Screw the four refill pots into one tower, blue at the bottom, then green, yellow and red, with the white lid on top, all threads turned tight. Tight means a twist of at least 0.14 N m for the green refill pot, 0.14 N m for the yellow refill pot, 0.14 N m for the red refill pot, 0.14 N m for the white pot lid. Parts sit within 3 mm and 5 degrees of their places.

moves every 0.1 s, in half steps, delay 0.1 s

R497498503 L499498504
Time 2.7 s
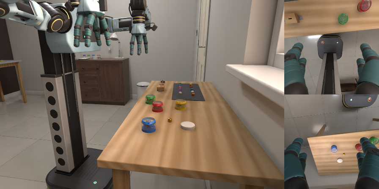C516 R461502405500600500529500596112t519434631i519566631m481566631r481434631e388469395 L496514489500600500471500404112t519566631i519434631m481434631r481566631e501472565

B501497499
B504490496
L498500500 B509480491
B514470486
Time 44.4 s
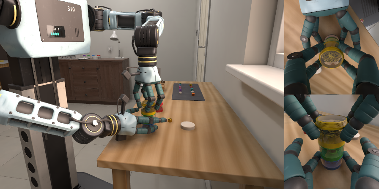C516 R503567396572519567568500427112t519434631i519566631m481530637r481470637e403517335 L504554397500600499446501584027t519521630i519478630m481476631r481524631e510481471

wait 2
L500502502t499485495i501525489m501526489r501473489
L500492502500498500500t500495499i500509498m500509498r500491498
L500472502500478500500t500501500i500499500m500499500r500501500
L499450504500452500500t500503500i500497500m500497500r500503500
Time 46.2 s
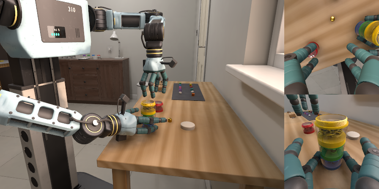C516 R504567396572519567568500427112t519434631i519566631m481530637r481470637e403517335 L512550428501600499459499409060t519538631i519462631m481462631r481538631e512477504

L518538582502350500500e481518565
L517542576502354500500e480518561
L513542558500374500500e484516543
L507538541500400500500
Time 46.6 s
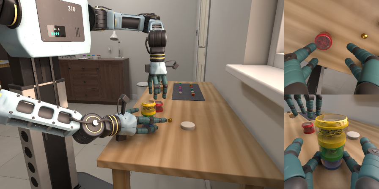C516 R504567396572519567568500427112t519434631i519566631m481530637r481470637e403516335 L515556440500600500539500408060t519538631i519462631m481462631r481538631e509480515

L503524521500438500500
L500512508500468500500
hold
hold
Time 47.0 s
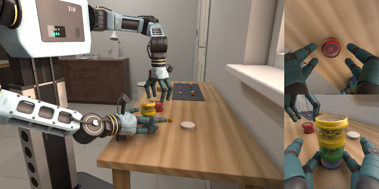C516 R504567396572519567568500427112t519434631i519566631m481530637r481470637e403516335 L516561444500600499569500428060t519538631i519462631m481462631r481538631e508481517

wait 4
L496498499
hold
hold
hold
L496516499t500495500i500505500m500505500r500495500
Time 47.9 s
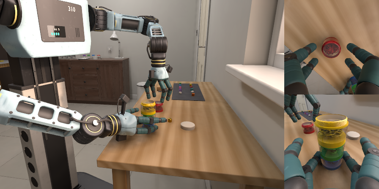C516 R504567396572519567568500427112t519434631i519566631m481530637r481470637e403516335 L516561444500600499569500428060t519538631i519462631m481462631r481538631e508481517

L494534499502500498500
L494548499t500495500i500505500m500505500r500495500
L496550499t500495500i500505500m500505500r500495500
L498536500t500495500i500505500m500505500r500495500
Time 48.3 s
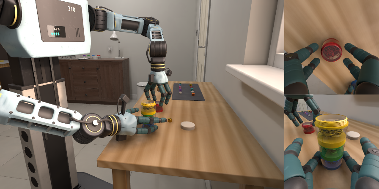C516 R504567396572519567568500427112t519434631i519566631m481530637r481470637e403516335 L516567444500600501569500428050t519532631i519467631m481467631r481533631e509484514

Lt500495500i500505500m500505500r500495500
Lt500495500i500505500m500505500r500495500
Lt500495500i500505500m500505500r500495500
Lt500495500i500505500m500505500r500495500
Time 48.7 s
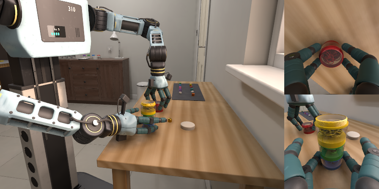C516 R504567396572519567568500427112t519434631i519566631m481530637r481470637e403516335 L516569444501600501569500428038t519526631i519472631m481472631r481528631e509485514

Lt500495500i500505500m500505500r500494500
Lt499500500i500501500m500499500r500494500
L498496500500496500500t500497499i500504499m500504499r500495499
L498482500500482500500t500490497i500515496m500515496r500486496
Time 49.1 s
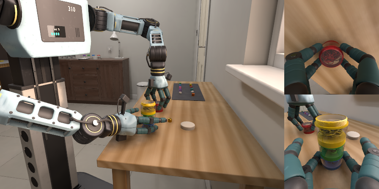C516 R504567396572519567568500427112t519434631i519566631m481530637r481470637e403516335 L516569444501600501570500428035t518525631i519473631m481473631r481524632e509485514

L498462500500462500500t500484495i500524492m500525492r500478492
L496436489498432500500t500488497i500520494m500520494r500482494
L492414473500408500500t500488496i500520493m500520493r500481493e506476491
L485404447500392500500t500486495i500522492m500522492r500479492e514474464
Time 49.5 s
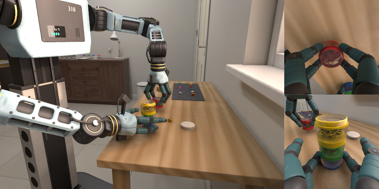C516 R504567396572519567568500427112t519434631i519566631m481530637r481470637e403517335 L515561442501600500588499453031t519523631i519475631m481476631r481523631e509483515

L479402421500388500500t500485495i500525491m500524491r500476491e522470439
L474412400500386500500t499484495i500526490m500526490r500475490
L471424387500384500500
L469436378500384500500
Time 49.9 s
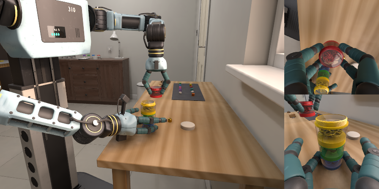C516 R504567396572519567568500427112t519434631i519566631m481530637r481470637e403517335 L512547428501600501599499514030t519522630i519476631m481476631r481523631e512479503

L468446373498384500500
L466460369498384500500
L466474371498386500500
L471496393498400500500
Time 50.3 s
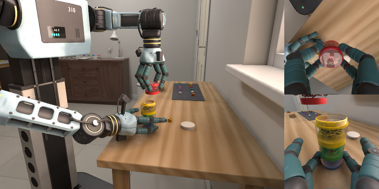C516 R504567396572519567568500427112t519434631i519566631m481530637r481470637e403517335 L507539407500600501571499571030t519522630i519476631m481476631r481523631e513477483

L477512421498422500500
L488516456498452500500
L494512482498476500500
L498504498
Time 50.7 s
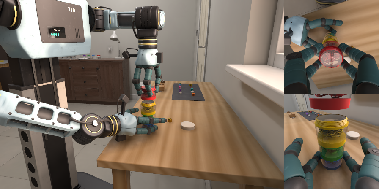C516 R503567396572519567568500427112t519434631i519566631m481530637r481470637e403517335 L504541397500600501542499591030t519522630i519476631m481476631r481523631e511479472

Lt500490497i500518494m500518494r500483494
hold
L500498502498500500500
hold
hold
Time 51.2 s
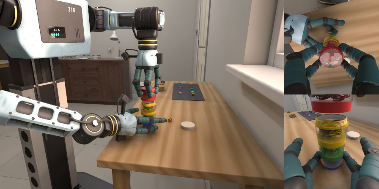C516 R503567396572519567568500427112t519434631i519566631m481530637r481470637e403517335 L504541397500600500541500591031t519522630i519475631m481476631r481523631e511479473

L500506502
L497512503498500500500
L497518503
L497516503
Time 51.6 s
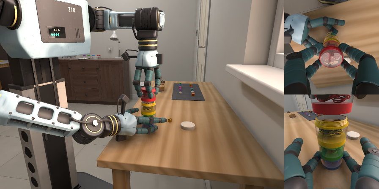C516 R503567396572519567568500427112t519434631i519566631m481530637r481470637e403517335 L504542397500600500541500591031t519522630i519475631m481476631r481523631e511480473

L500514502
L500510502500504500500
L498506502500522500500
L498502502500550500500t499489497i500520493m500519493r500481493
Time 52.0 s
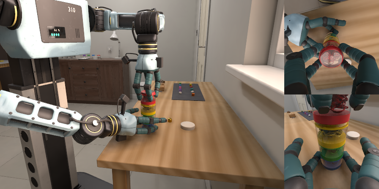C516 R504567396572519567568500427112t519434631i519566631m481530637r481470637e403517335 L504544397500600499542500591031t519522630i519476631m481476631r481523631e511481473

L498502502500586498500t499487496i500523492m500522492r500479492e499494496
L500502502500618498500t499485495i500525490m500524490r500476490
L500502502500638498500t500484495i500526490m500525490r500475490
L499504504500648498500
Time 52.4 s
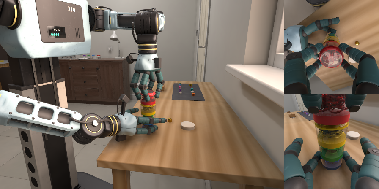C516 R504567396572519567568500427112t519434631i519566631m481530637r481470637e403517335 L504545397500600499579500562030t519522630i519476631m481476631r481523631e511480473

L499502504500650498500
L499502504500652498500
L500502502502650498500
L500502502502650498500
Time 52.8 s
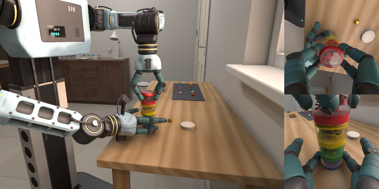C516 R504567396572519567568500427112t519434631i519566631m481530637r481470637e403517335 L504545397500600499599499484030t519522630i519476631m481476630r481523631e511479473

L498502502500650498500
L497502503500652500500
L499502504500652500500
L499502504500652498500
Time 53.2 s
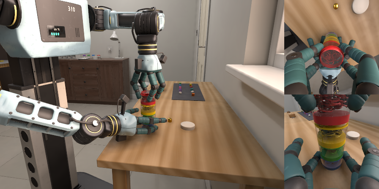C516 R504567396572519567568500427112t519434631i519566631m481530637r481470637e403517335 L504545397500600500554500416030t519522630i519476631m481476630r481523631e511479473

L500502502500652498500
L500502502500652498500
L500502502500650500500
L500502502500650500500
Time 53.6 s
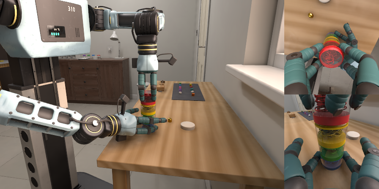C516 R504567396572519567568500427112t519434631i519566631m481530637r481470637e403517335 L504545397500600500474500403030t519522630i519476631m481476630r481523631e511479472

L499502504500650500500
L499502504500652498500e500496500
L500502502500652498500
L500502502500652498500
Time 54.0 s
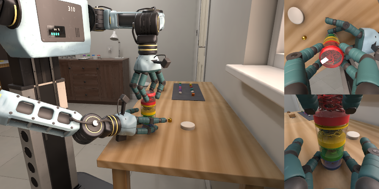C516 R504567396572519567568500427112t519434631i519566631m481530637r481470637e403517335 L504545397500600500411500454030t519522630i519476631m481476630r481523631e511478472

L500504502500650498500
L500502502500650500500
L499502504500650500500
L500502502500652498500
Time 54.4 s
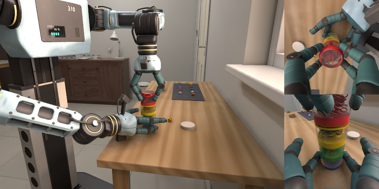C516 R504567396572519567568500427112t519434631i519566631m481530637r481470637e403517335 L504545397500600499406500535030t519522630i519476631m481476630r481523631e511478472

L500502502500652498500
L500502502500648498500
L500502502500628498500
L500502502500602498500
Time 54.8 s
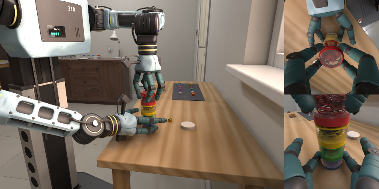C516 R504567396572519567568500427112t519434631i519566631m481530637r481470637e403517335 L504545397500600499462501592030t519522630i519476631m481476630r481523631e511478472

L500502502500564500500
L500502502500534500500
hold
hold
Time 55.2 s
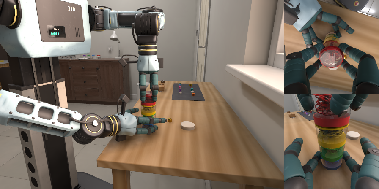C516 R504567396572519567568500427112t519434631i519566631m481530637r481470637e403517335 L504545397500600499497501600030t519522630i519476631m481476630r481523631e511478472

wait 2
L497500503t499492498i501513496m501513496r501487496
L497498503500496500500t500499500i500499500m500499500r500499500
L499498504500472500500t500502500i500498500m500498500r500502500
L500498502500442500500t500504500i500496500m500496500r500504500
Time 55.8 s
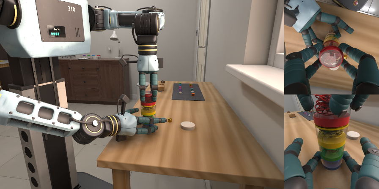C516 R504567396572519567568500427112t519434631i519566631m481530637r481470637e403517335 L504545397500600500495501600034t519523631i519474631m481474631r481524631e511478473

L500500502500404500500t500507500i500495500m500495500r500507500e499492494
L498500502500378500500t499507500i500494500m500494500r500507500
L498498502500360500500i500497500m500497500r500504500
L500498502500352500500t499502500
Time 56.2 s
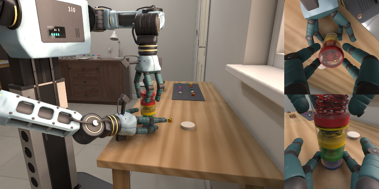C516 R503567396572519567568500427112t519434631i519566631m481530637r481470637e403517335 L504545397500600500440500580046t519531631i519469631m481469631r481531631e511477472

L500498502498350500500
L500500502498350500500
L498498502498350500500
L498498502500350500500
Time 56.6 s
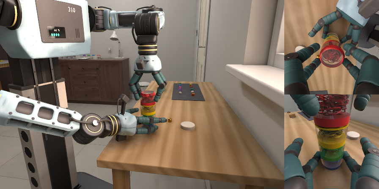C516 R504567396572519567568500427112t519434631i519566631m481530637r481470637e403517335 L504545397500600500400500509047t518531631i519469631m481469631r481531631e511477472

L498498502500350500500
L500500502500350500500
L499500504498350500500
L499500504498350500500
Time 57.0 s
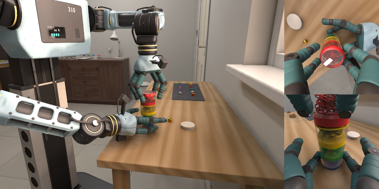C516 R503567396572519567568500427112t519434631i519566631m481530637r481470637e403517335 L504545397501600500427500432047t518531631i519469631m481469631r481531631e511478472

L497498503498350500500
L498498502500350502500
L498498502500350502500
L500500502500350502500
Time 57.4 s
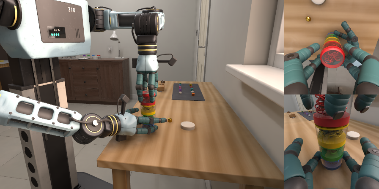C516 R503567396572519567568500427112t519434631i519566631m481530637r481470637e403517335 L504545397500600500502500400047t518531631i519469631m481469631r481531631e511479473

L500500502500350500500
L500500502500352500500
L498498502500368500500
L498498502500392500500
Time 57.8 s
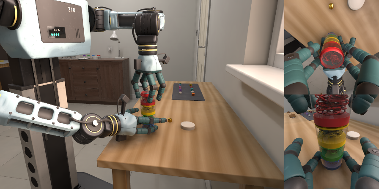C516 R504567396572519567568500427112t519434631i519566631m481530637r481470637e403517335 L504545397500600500574500433047t518531631i519469631m481469631r481531631e511479473

L498498502500430500500
L500498502500462500500
hold
hold
